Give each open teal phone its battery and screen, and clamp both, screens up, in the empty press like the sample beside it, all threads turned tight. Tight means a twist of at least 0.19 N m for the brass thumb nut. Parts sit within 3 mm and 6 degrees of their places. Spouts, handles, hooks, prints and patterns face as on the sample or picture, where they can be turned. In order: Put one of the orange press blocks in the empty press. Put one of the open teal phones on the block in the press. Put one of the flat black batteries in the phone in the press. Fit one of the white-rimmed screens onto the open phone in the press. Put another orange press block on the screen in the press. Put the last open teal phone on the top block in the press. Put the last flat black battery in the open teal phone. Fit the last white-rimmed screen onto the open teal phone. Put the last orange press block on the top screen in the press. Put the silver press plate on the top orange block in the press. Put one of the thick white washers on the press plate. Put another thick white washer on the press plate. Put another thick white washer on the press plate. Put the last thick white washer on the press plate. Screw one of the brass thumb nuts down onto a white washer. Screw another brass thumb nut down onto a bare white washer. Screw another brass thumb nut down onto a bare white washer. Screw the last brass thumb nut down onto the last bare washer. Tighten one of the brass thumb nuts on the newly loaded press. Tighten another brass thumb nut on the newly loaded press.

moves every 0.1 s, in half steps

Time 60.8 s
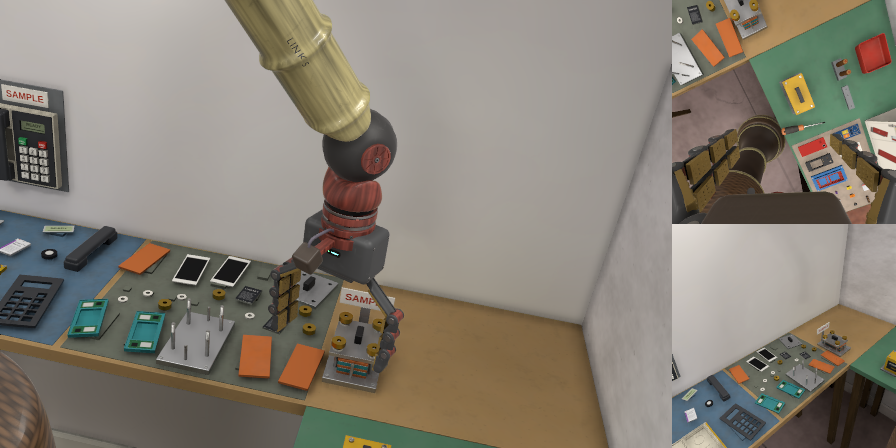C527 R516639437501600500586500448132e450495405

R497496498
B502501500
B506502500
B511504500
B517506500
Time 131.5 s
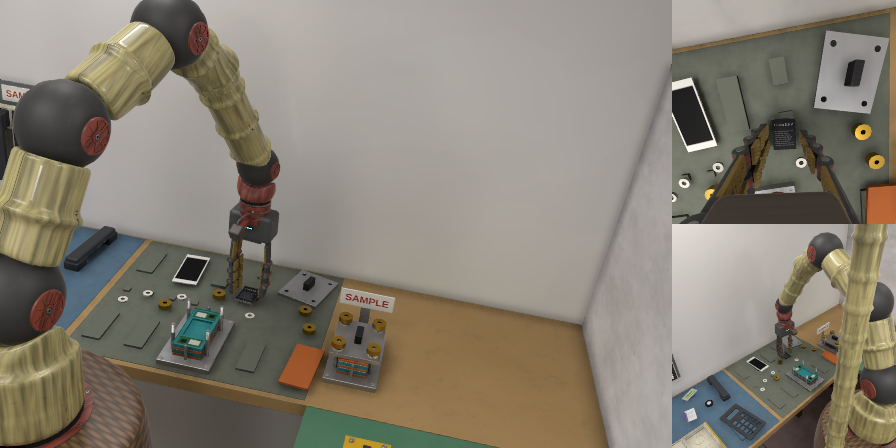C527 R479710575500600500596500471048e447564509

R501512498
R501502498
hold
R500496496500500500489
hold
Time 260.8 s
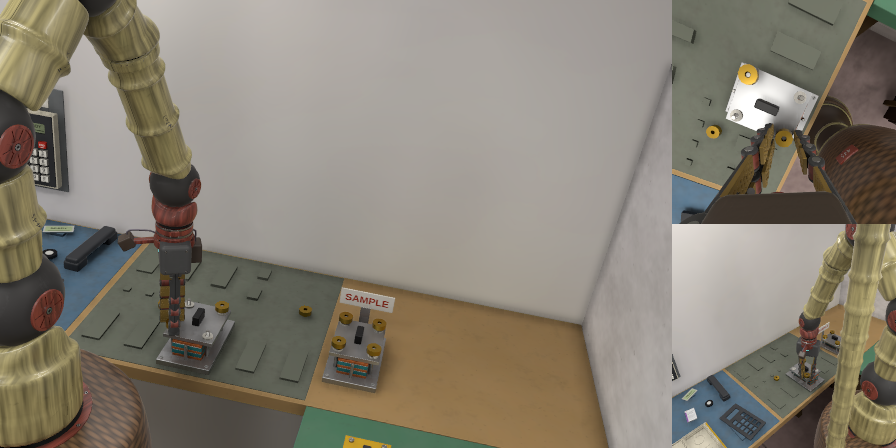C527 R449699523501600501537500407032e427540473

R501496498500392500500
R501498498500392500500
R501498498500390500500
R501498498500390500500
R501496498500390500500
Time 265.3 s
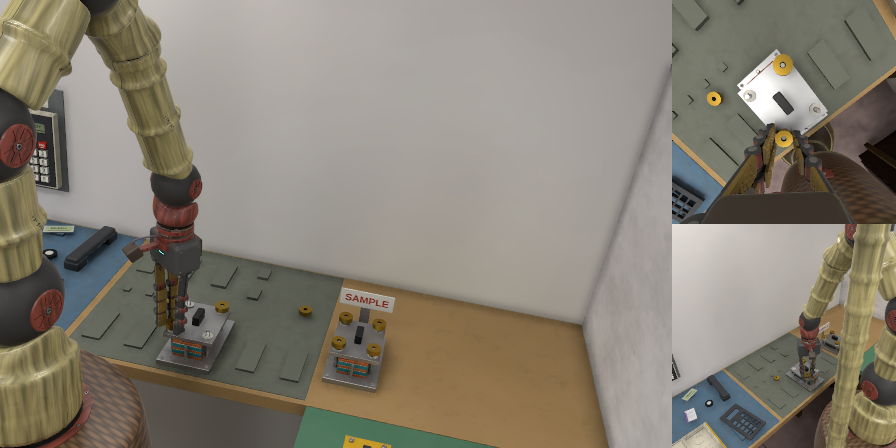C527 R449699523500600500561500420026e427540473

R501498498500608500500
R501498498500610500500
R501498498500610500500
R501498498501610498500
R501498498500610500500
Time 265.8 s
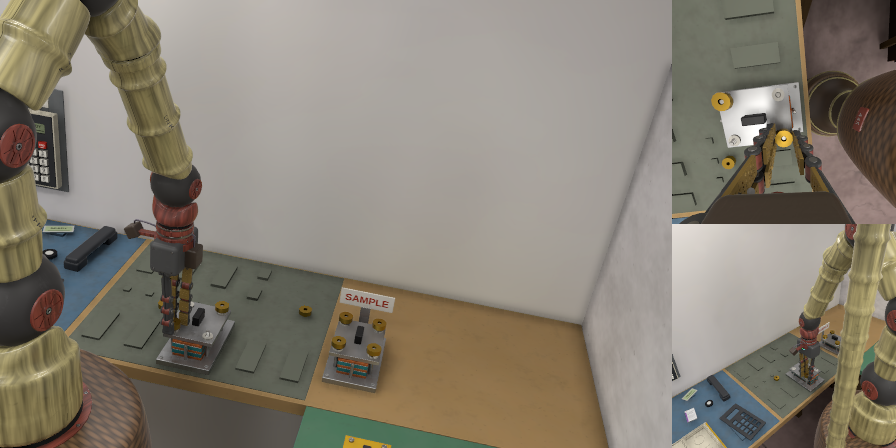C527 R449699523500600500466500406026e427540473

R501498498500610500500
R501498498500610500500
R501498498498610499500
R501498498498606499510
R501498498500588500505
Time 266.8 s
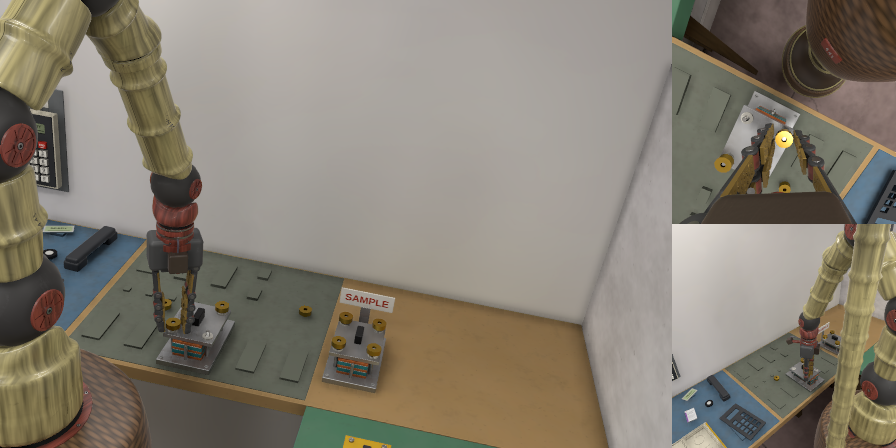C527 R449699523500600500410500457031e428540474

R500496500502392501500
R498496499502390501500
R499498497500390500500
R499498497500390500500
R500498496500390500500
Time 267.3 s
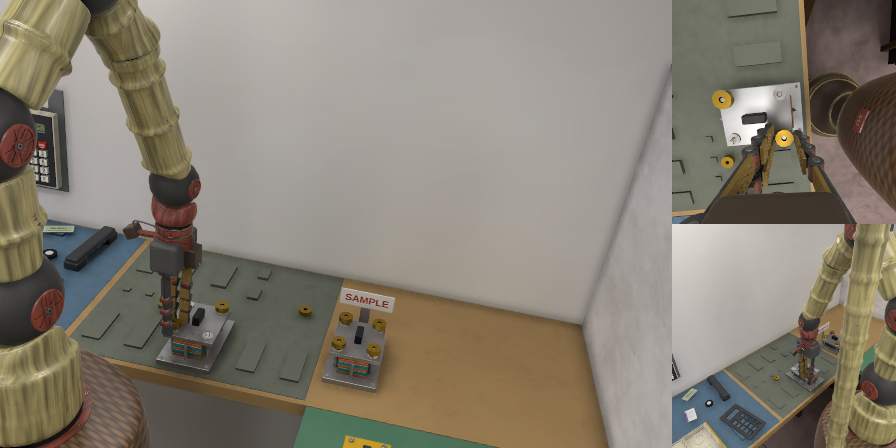C527 R448699523500600501487501401031e427540473

R502496497500390500500
R502496497500392500500
R503498499500392500500
R501498498499390502500
R501498498499390502500
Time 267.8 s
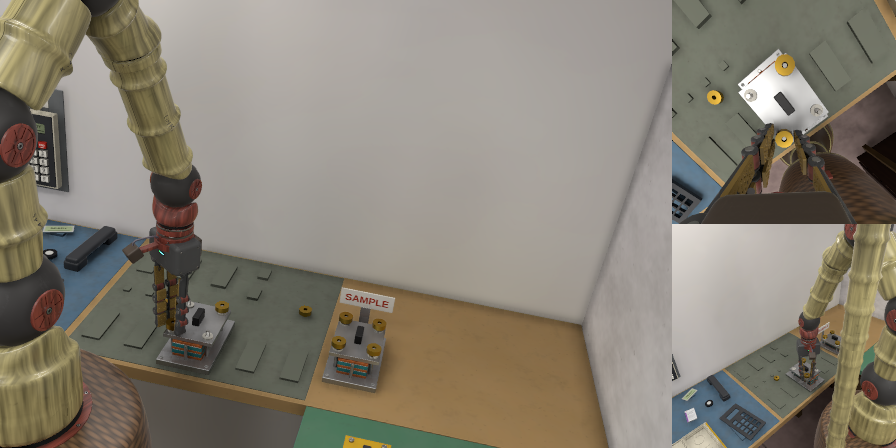C527 R449699523500600500577500436031e428540474

R501496498500390500500
R502496497500390500500
R500496496500390500500
R499498497502390501500
R501498498502390501500
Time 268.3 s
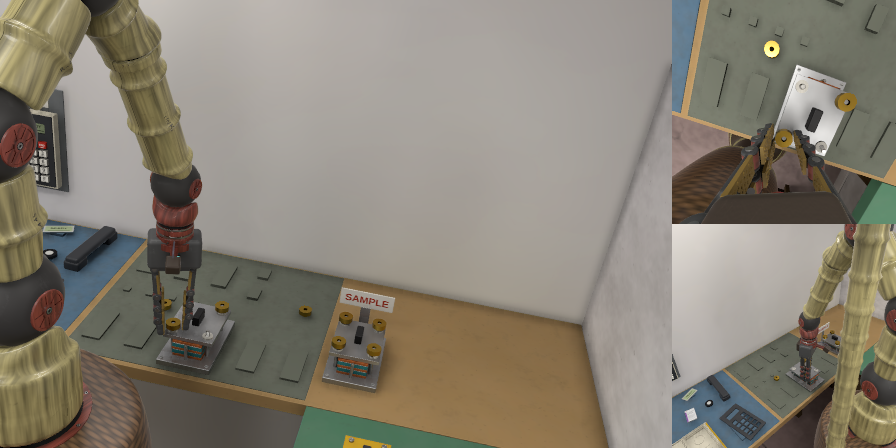C527 R449699523500600500595500530031e428540474

R501498498500390500500
R501496498500390500500
R499496497500390500500
R499496497500390500500
R499498497500390500500
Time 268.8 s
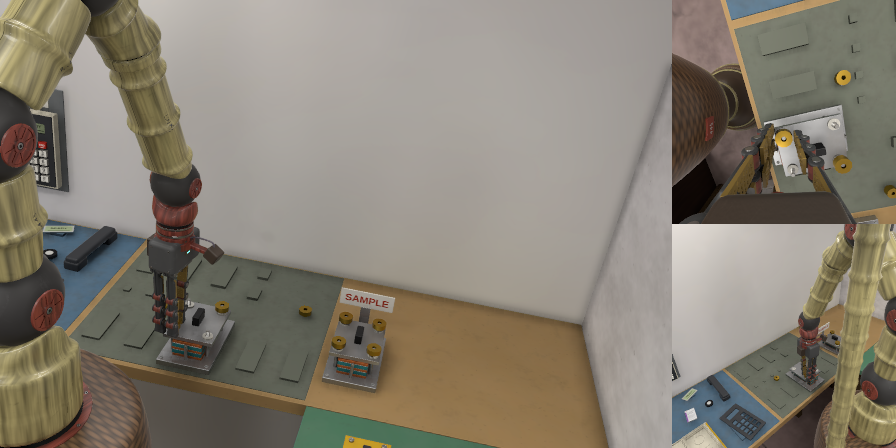C527 R449699523500600500525500597031e427540474

R501498498502392501500
R502498497502392501500
R500496496500390500500
R499496497500392500487
R501498498500412500500
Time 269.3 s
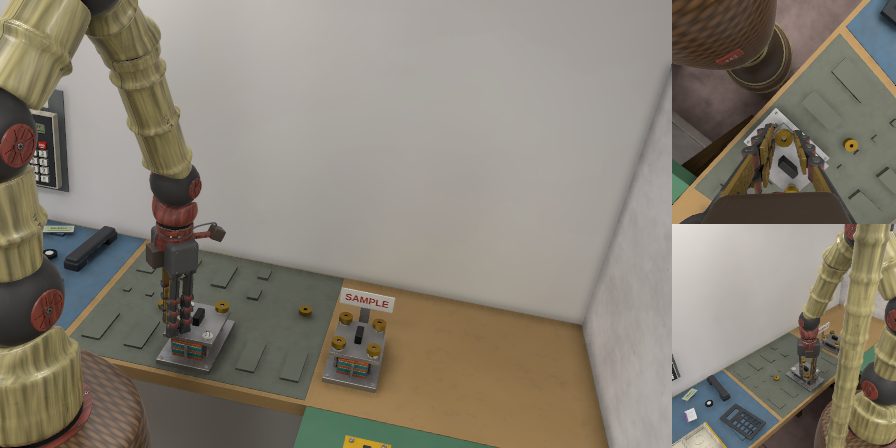C527 R449699523500600500434500575031e427540473

R501498498500438500500
R501498498500466500500
hold
hold
hold
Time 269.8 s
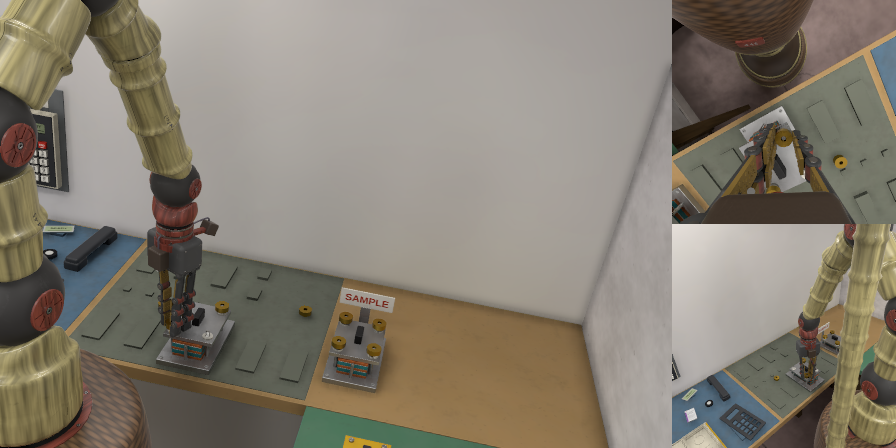C527 R449699523501600500420500559025e427540474

hold
R502496497500500500490
hold
hold
R502496497500522500500
R502496497500548500500
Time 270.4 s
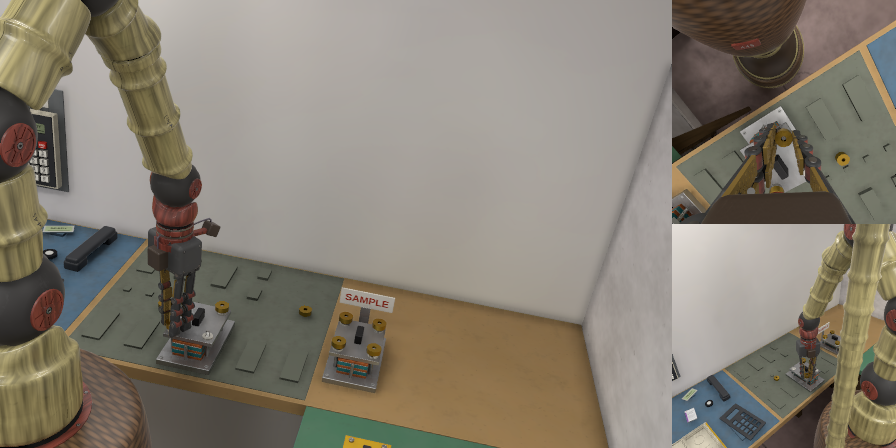C527 R449699523500600500426500567025e428540474

R502496497500578500500
R502496497500598500500
R500496496500608500500
R499496497500612500500
R499496497501612498500
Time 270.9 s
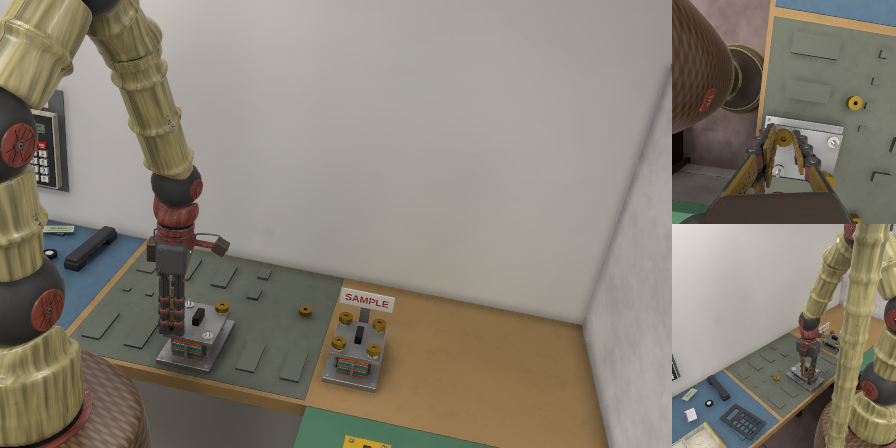C527 R449699523500600500508500600025e428540474

R499496497501610498500
R499496497500610500500
R501496498500606500500
R501496498500582500500
R501496498502554501500
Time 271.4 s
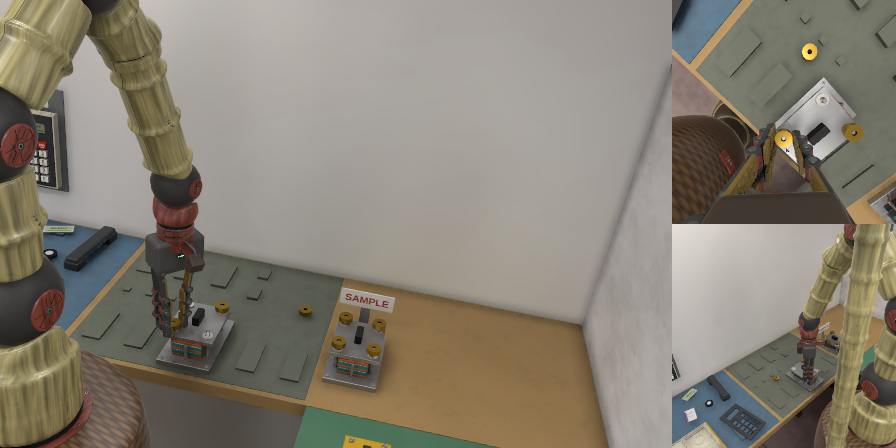C527 R449699523500600500581500559025e428540474

R501498498500478500500
hold
hold
hold
hold
R499498497500518500500
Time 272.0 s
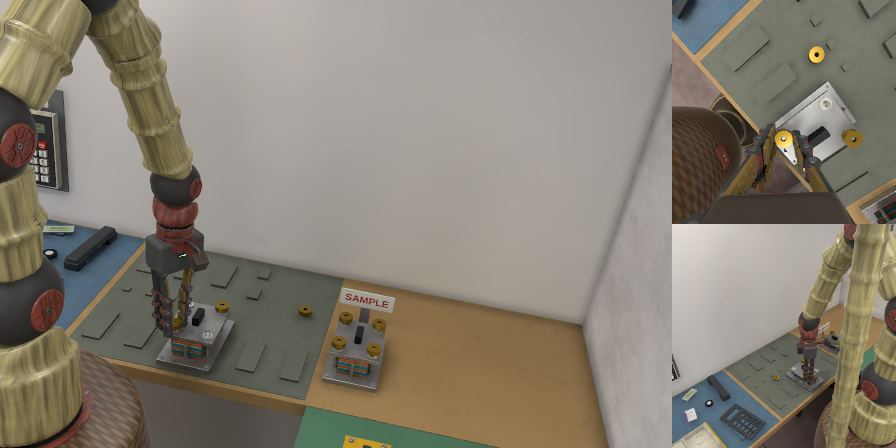C527 R449699523501600500572500570025e428540474

R499498497500538500500
R499498497500548500500
R501498498500548500500
R501498498500548500500
R501498498501544498500
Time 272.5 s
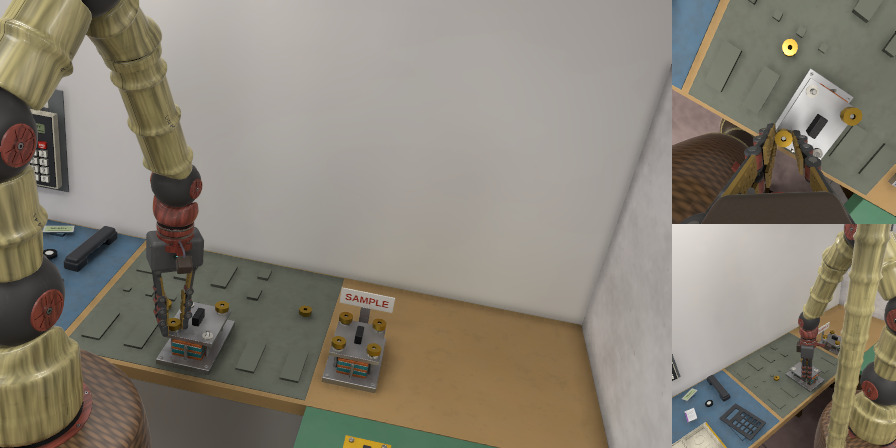C527 R449699523500600499593500538025e428540474

R501498498501528498500
R501496498502512501500
hold
hold
R501496498500520500500
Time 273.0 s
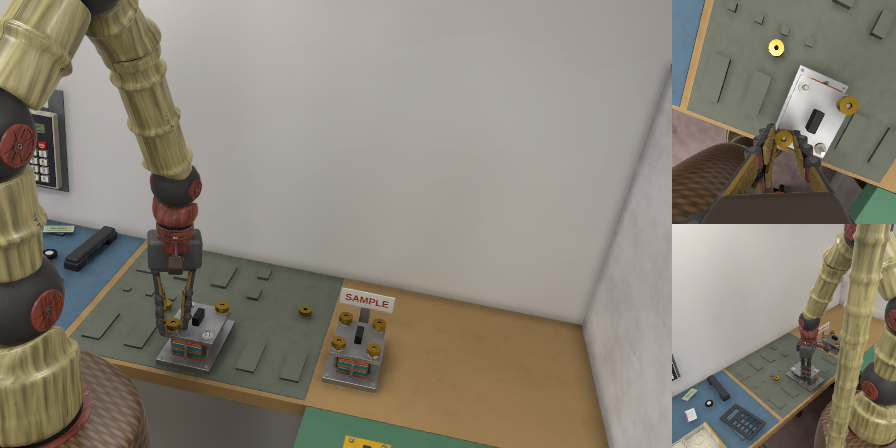C527 R449699523500600500596500526025e428540474

R501496498500538500500
R501496498500548500500
R501496498500546500500
R501496498501530498500
hold
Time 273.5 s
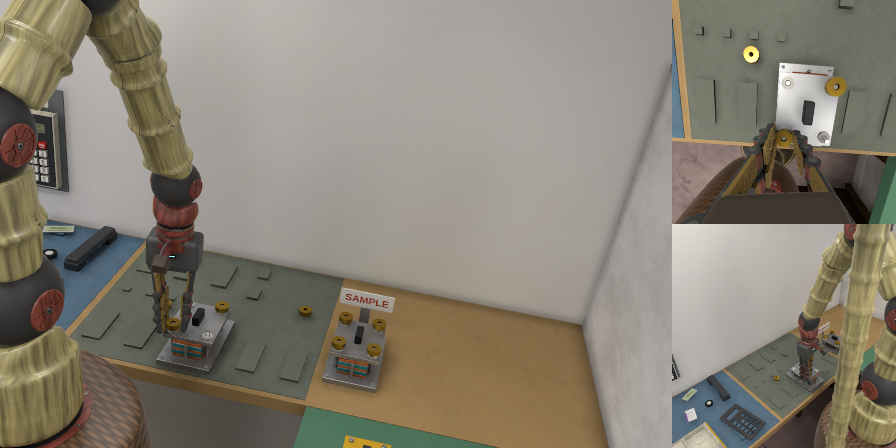C527 R449699523500600500600500494025e428540474

hold
hold
R501496498500502500510
R501496498500502500507
hold
hold
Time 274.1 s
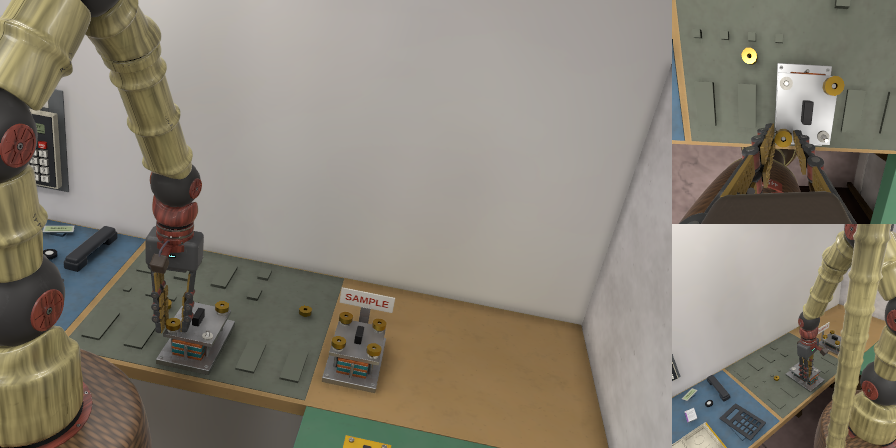C527 R449699523501600500600499493034e427540474

hold
hold
R500494496
R500486496
R499472502500498500503
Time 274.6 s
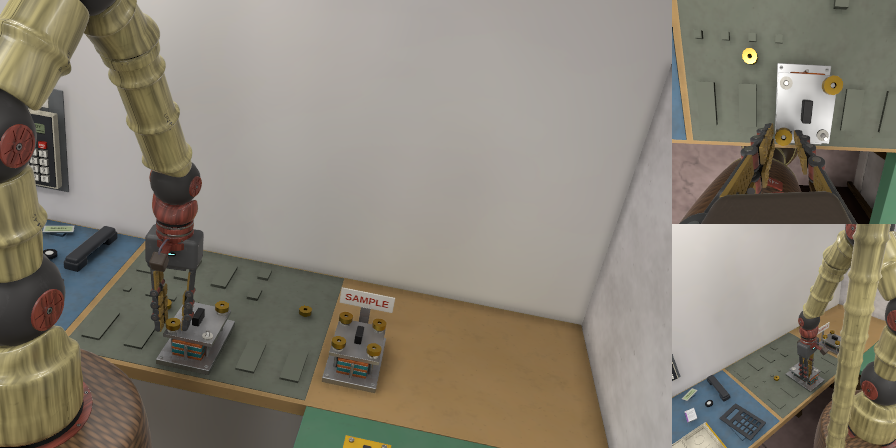C527 R449697523501600500600499492032e427540473

R496456510502494501500
R493448524502488501500
R488454539500482500500
R480476560500474500500
R475508576499466502500
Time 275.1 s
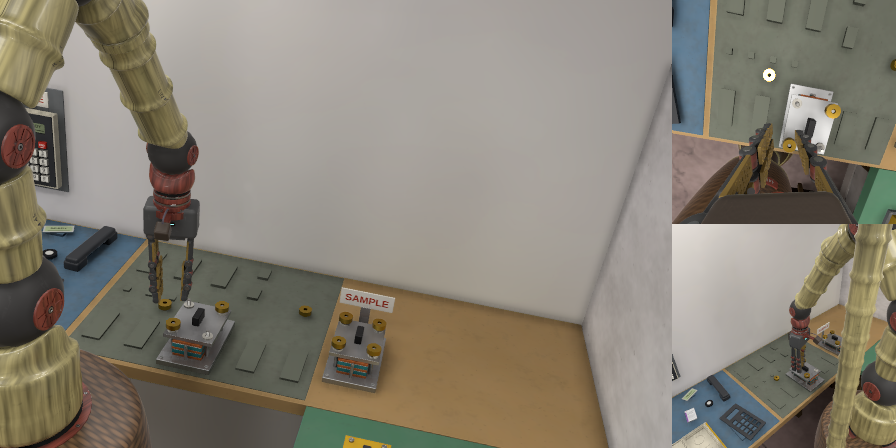C527 R445688534501600500600499509035e424537471

R473534587500462500500
R471556590502460501500
R472564579502462501500
R477562564502468501500
R485548547504478500500
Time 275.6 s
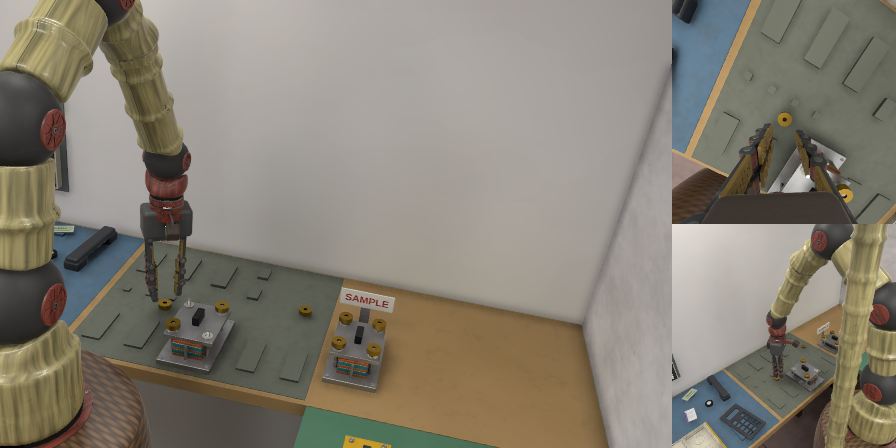C527 R438704555501600499592500540035e425548494

R492532528504486500500
R495514511
R498502503502498501500
R500498500
hold
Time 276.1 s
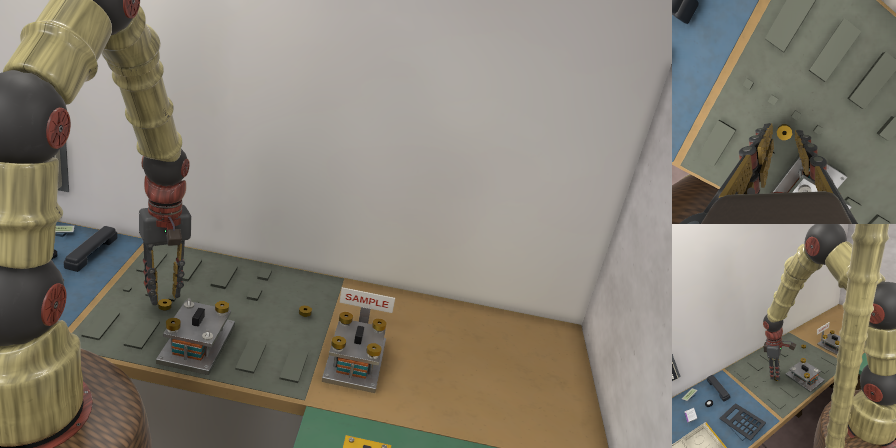C527 R437707558500600500590500544035e425552499

hold
hold
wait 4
R502502497
R502508497
R501516498
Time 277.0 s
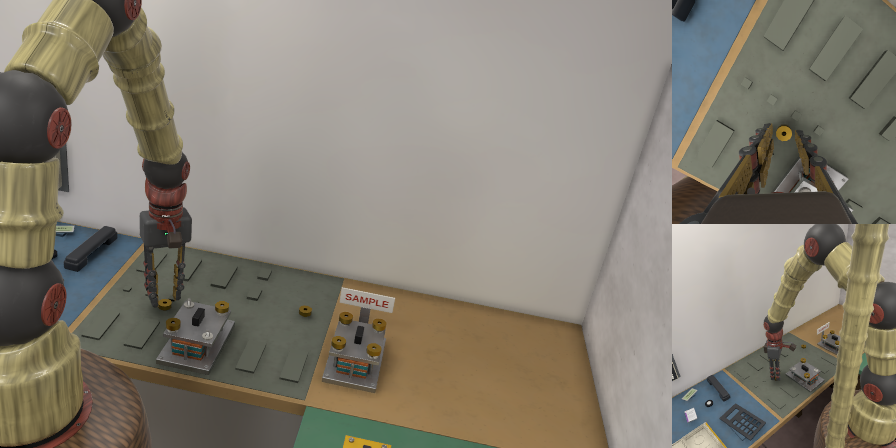C527 R437709558500600500590500544035e425553500

R501522498
R499520497
R500512496
R500504496
hold
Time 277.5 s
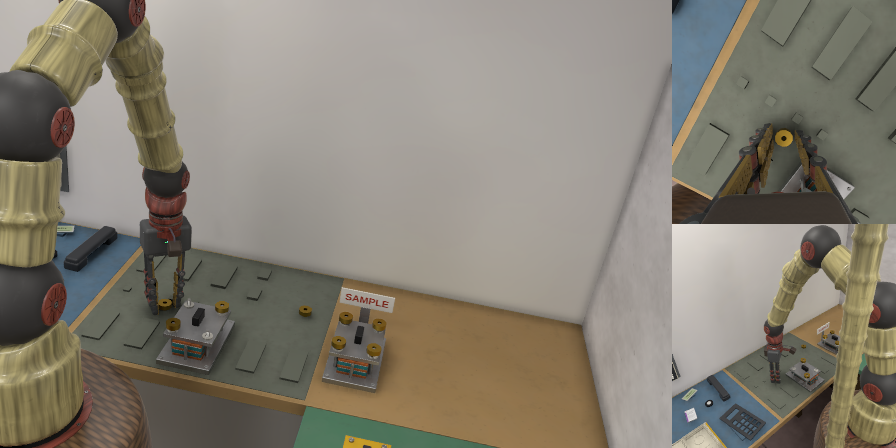C527 R437713558500600500590500544035e426555502

hold
R501496498500500500488
R501498498
hold
R499498497
hold
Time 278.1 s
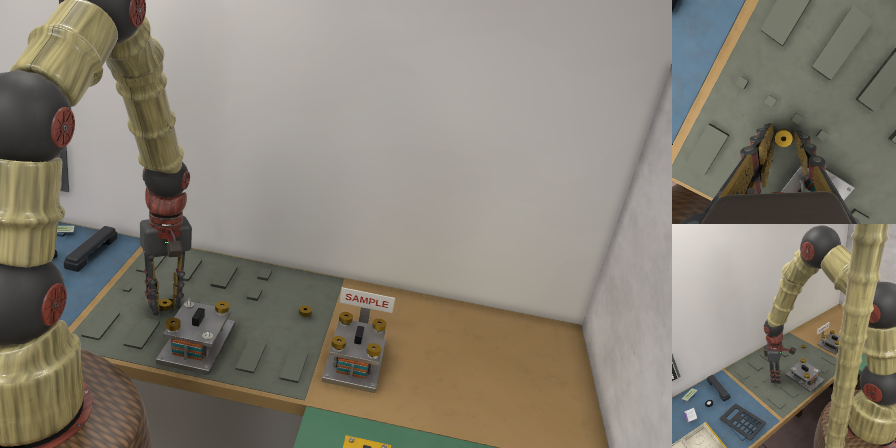C527 R437713558500600500590500544030e426556503

hold
hold
hold
R502488497500498500496
R504478493500494500500
R508460486500482500500
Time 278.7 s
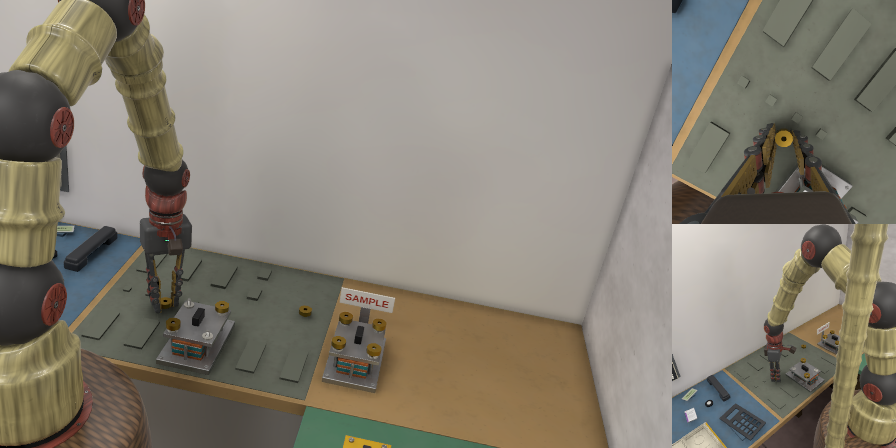C527 R438711558500600500589500546026e426554501

R515446476500470500500
R525430466500454500500
R534426453500438500500
R543436442500420500500
R548454433498408499500
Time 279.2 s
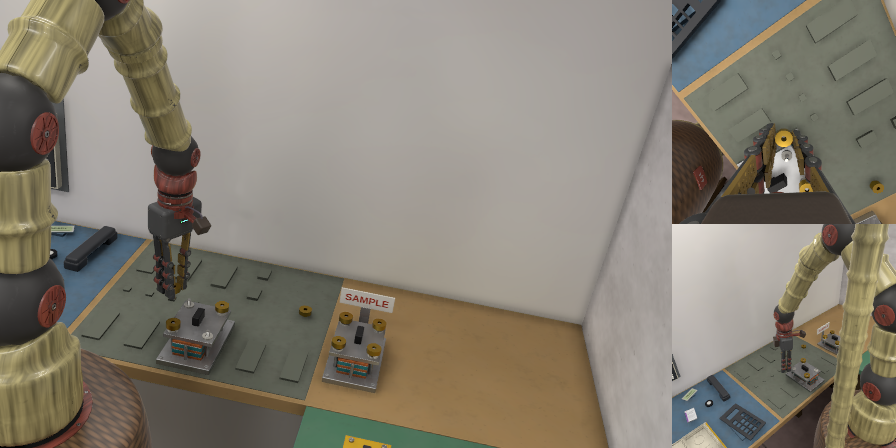C527 R445696548500600501557499582026e427544485

R550474430498402499500
R553488429498400499500
R553496429498400499500
R550496430498404499500
R544498436498414499500
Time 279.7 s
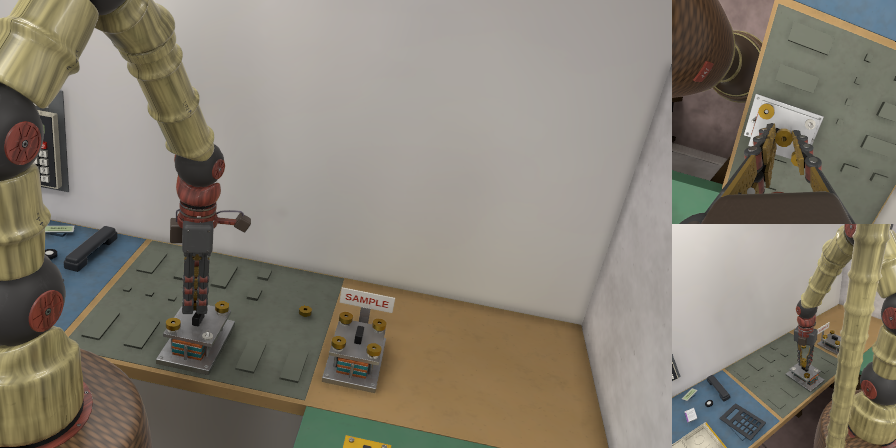C527 R458692530500600501472499596026e430539473

R538498446498426499500
R530498459498444499500
R522498471500460500500
R511504481500476500500
R505508489
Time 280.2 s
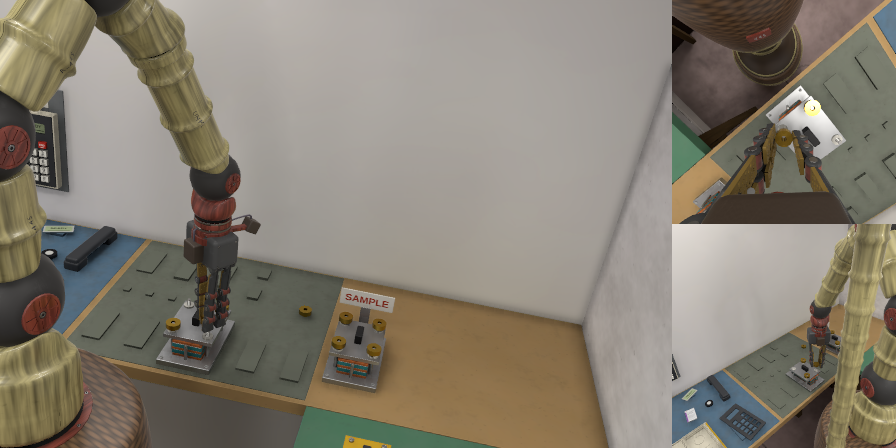C527 R465693520500600501432500573026e432538469

R502506497
R501500498
hold
hold
R499496497500498500500
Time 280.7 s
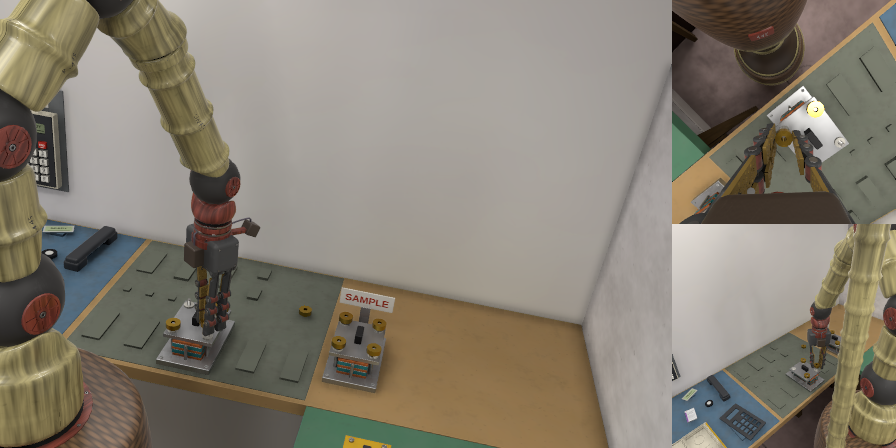C527 R465694520500600500431500572026e433539470

hold
hold
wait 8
R501498498
R501500498
R501504498
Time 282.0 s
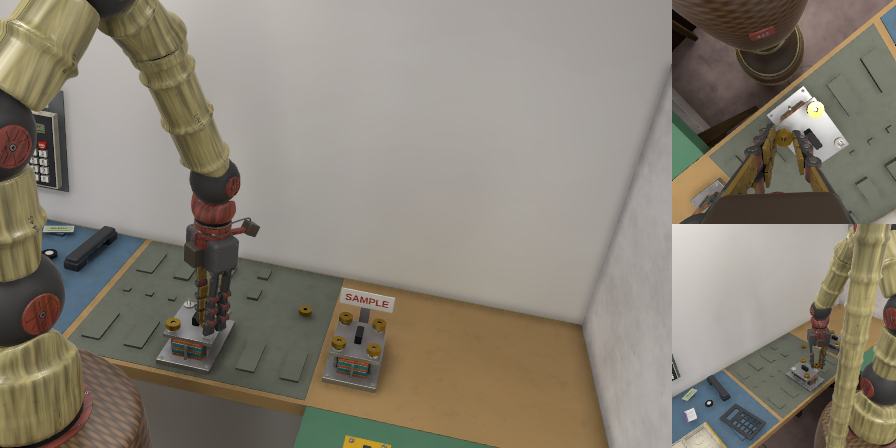C527 R465694520500600500430500572026e433539470

R502508497
R500510496
R499510497
R499508497
R501506498
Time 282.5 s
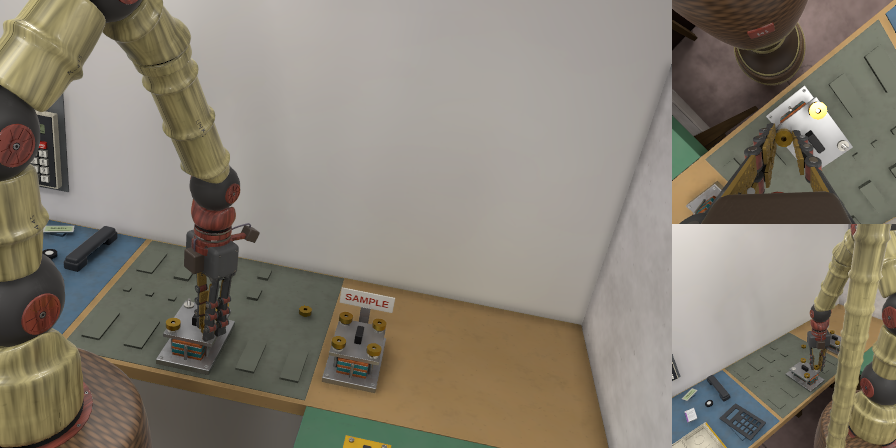C527 R465697520500600500430500572026e434540472

hold
R501498498
R501498498
hold
hold
R501498498501524498500
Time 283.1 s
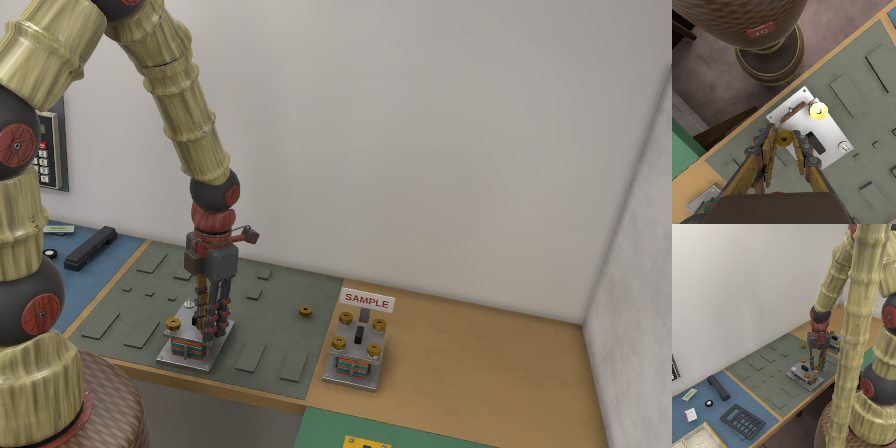C527 R465698520500600500432500573026e434541473

R502498497501552498500
R502498497501580498500
R502498497500600500500
R502498497500612500500
R501498498500614500500
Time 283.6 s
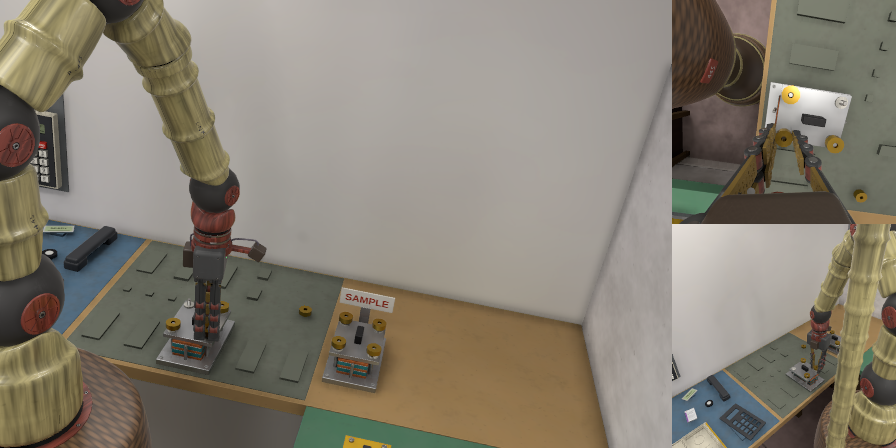C527 R465698520500600500508500600026e434541472

R501498498500614500500
R501498498500614500500
R501498498500614500500
R501498498500614500500
R501498498500614500500
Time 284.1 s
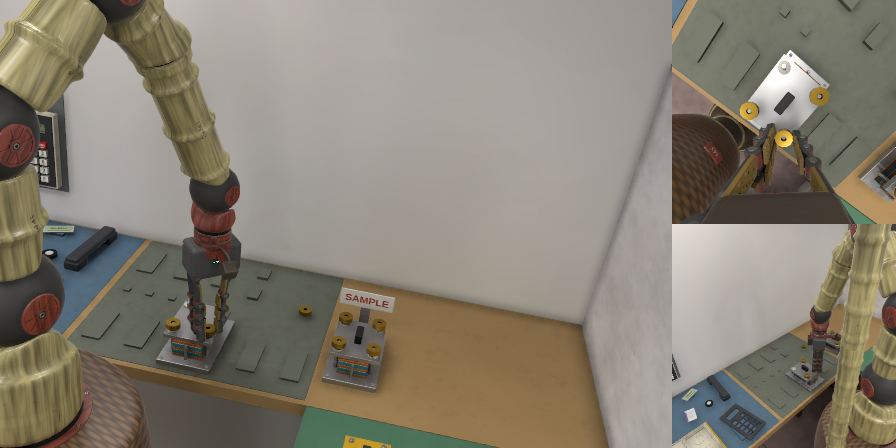C527 R465698520500600500590500544026e434541473

R501498498501614498500
R501498498501614498500
R501498498500614500500
R501498498500614500500
R501498498501614498500
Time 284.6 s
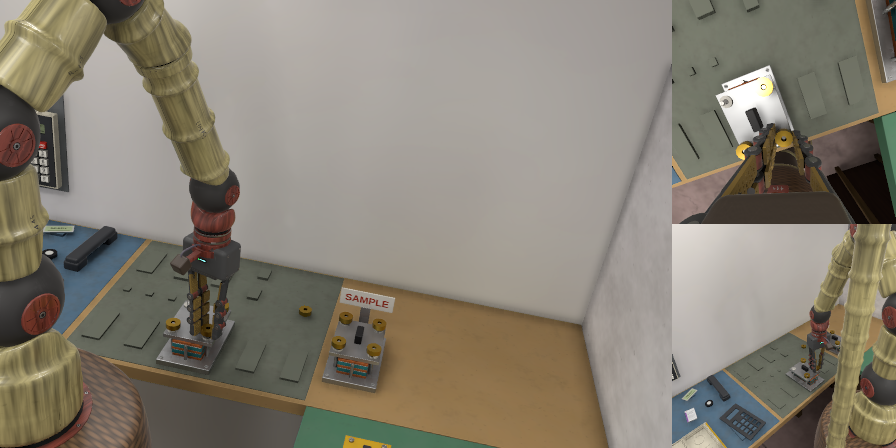C527 R465698520501600500583499445026e434541473

R501498498503614499500
R501498498503614499500
R501498498500614500500
R501498498500614500500
R501498498501614498500
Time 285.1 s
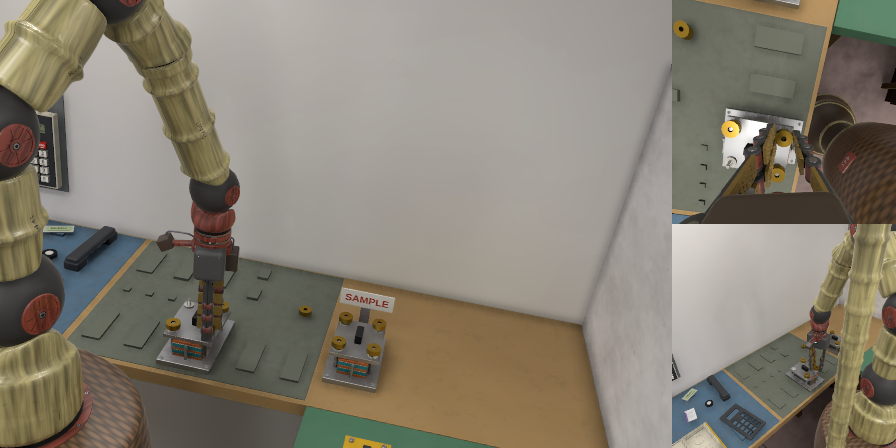C527 R465698520500600500494500400026e434541473

R501498498501614498500
R501498498503614499500
R501498498503614499500
R501498498501614498500
R501498498501614498500
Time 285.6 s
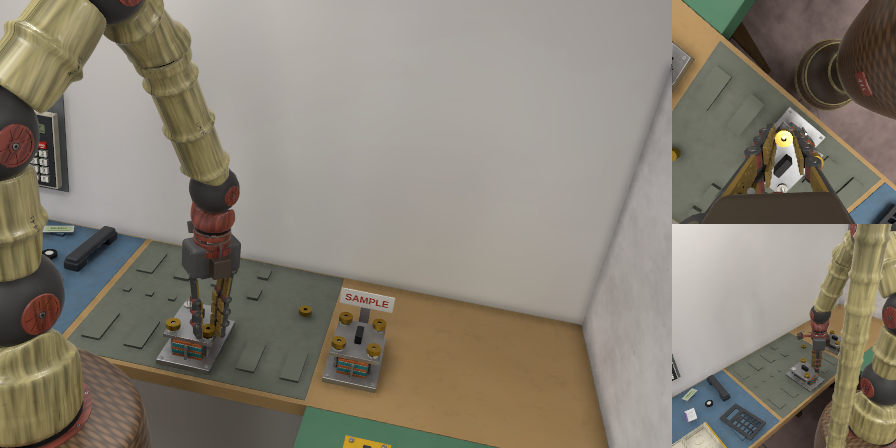C527 R465698520500600500411500455026e434541473

R501498498501614498500
R501498498501610498510
R501498498501592498506
R502498497501562498500
R502498497500512500500
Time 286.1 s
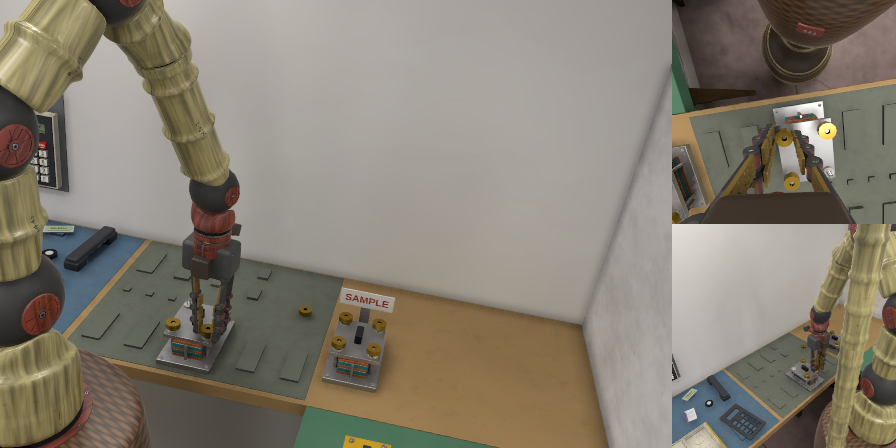C527 R465698520501600500405501530032e434541473

R499498497500464500500
R499498497500424500500
R499496497500400500500
R500496496500388500500
R502496497500386500500
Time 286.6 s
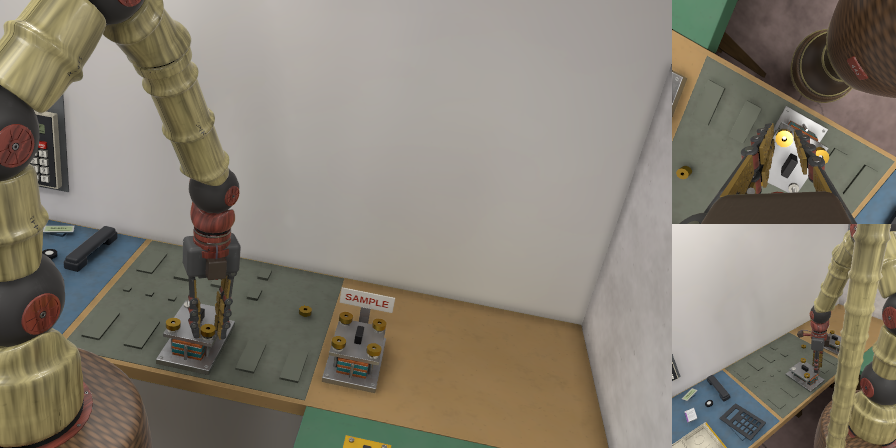C527 R465698520501600500412501453032e434541472

R502498497500386500500
R501498498500386500500
R501498498500386500500
R501496498499386502500
R501496498499386502500
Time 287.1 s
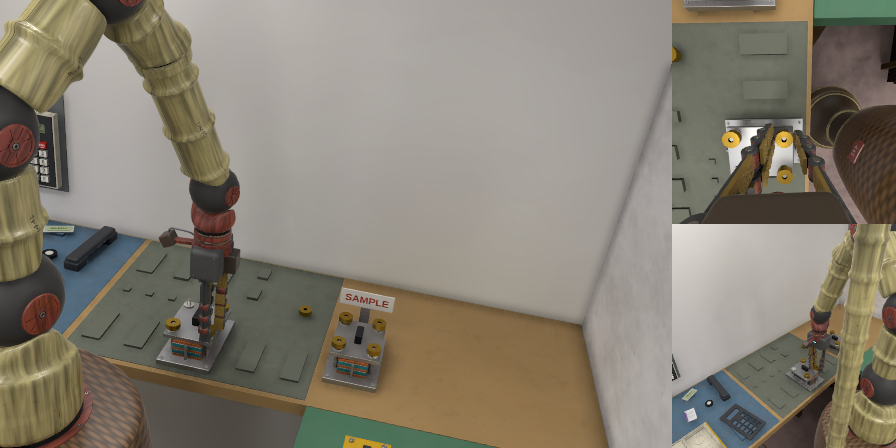C527 R466698520501600500496500400032e434541473

R501498498500386500500
R499498497500386500500
R498498496500386500500
R498496496500386500500
R499498494500386500500
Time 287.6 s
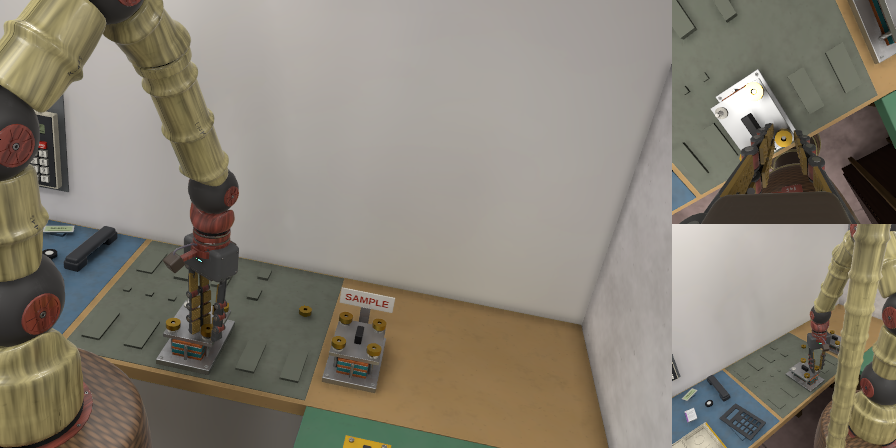C527 R465698520501600500584499446032e434541472

R500498496500386500500
R502498497499386502500
R501496498499386502500
R500496500500386500500
R500498500500386500500
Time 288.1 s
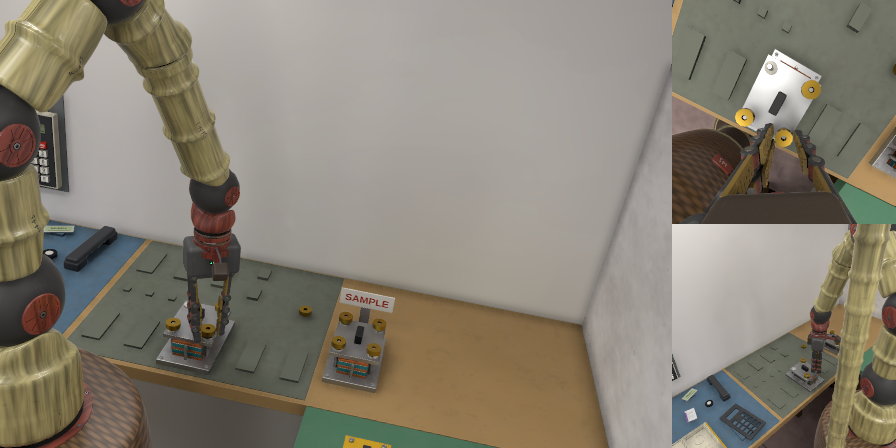C527 R465698520501600500589499546032e434541473

R501498498500386500500
R501498498500386500500
R501496498500386500500
R499496497500386500500
R499496497500386500500
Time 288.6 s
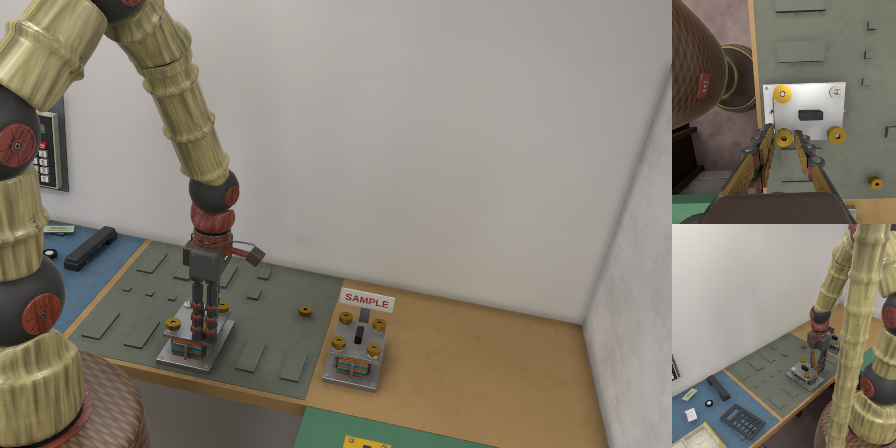C527 R465698520501600500506500600032e434541473

R499498497500386500500
R501498498500390500492
R501498498500410500500
R501496498500434500500
R499496497500464500500
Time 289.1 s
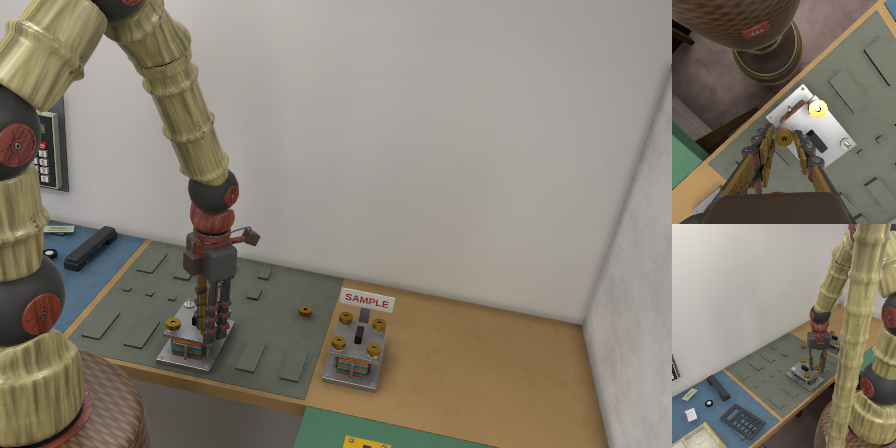C527 R465698520501600500432501573029e434541473

hold
hold
hold
R500498496501500503496
hold
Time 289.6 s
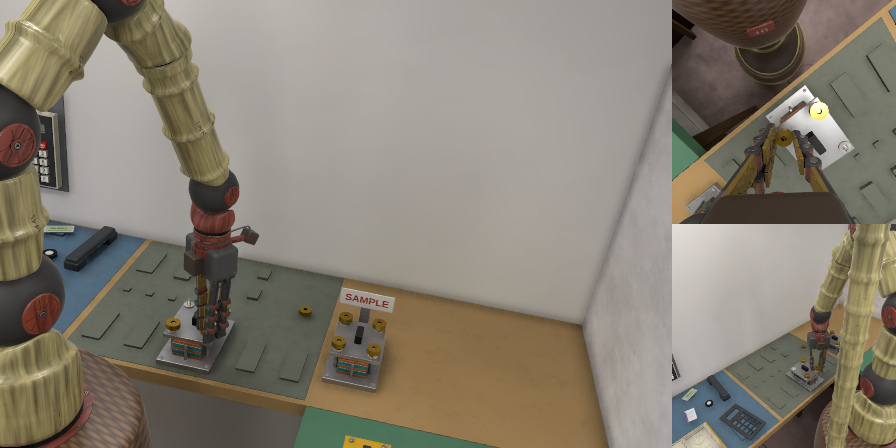C527 R465698520500600501430500572026e434541473

R500498496500500500500
hold
hold
hold
R500498496500524500500
R500498496500552500500
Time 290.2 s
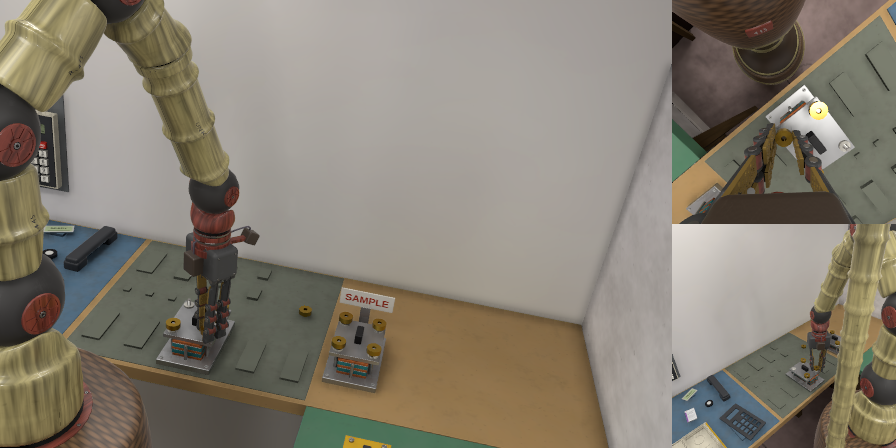C527 R465698520501600501435500576026e434541473

R500498496500580500500
R500498496500602500500
R499498497500612500500
R499498497500614500500
R499498497500616500500
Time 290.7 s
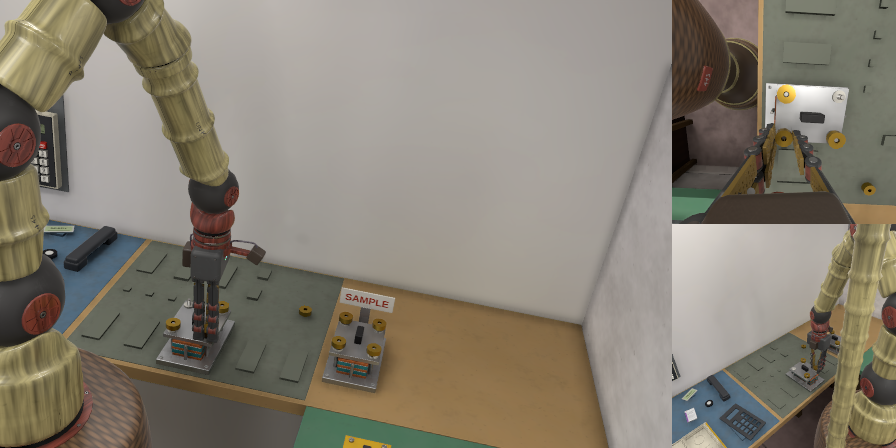C527 R465698520501600501518499598026e434541473

R499498497500614500500
R499498497500614500500
R501498498502614501500
R501498498502614501500
R501498498500614500500
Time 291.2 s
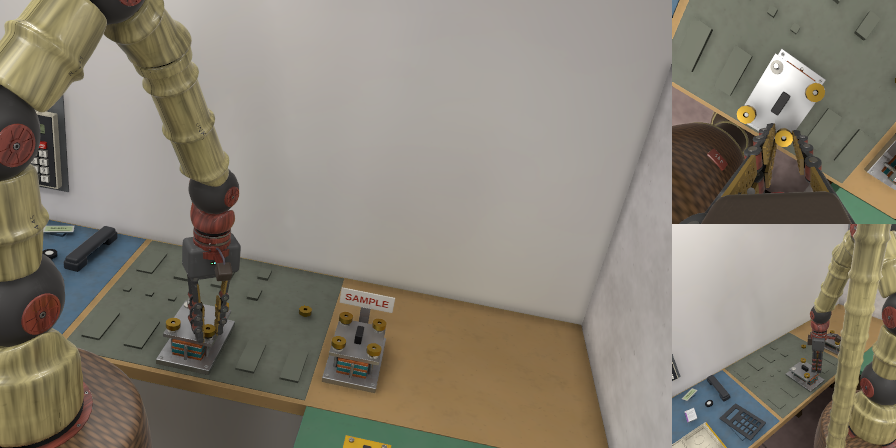C527 R465698520501600500594499534026e434541473

R501498498500614500500
R501498498500614500500
R501498498503614499500
R501498498503614499500
R501498498500614500500
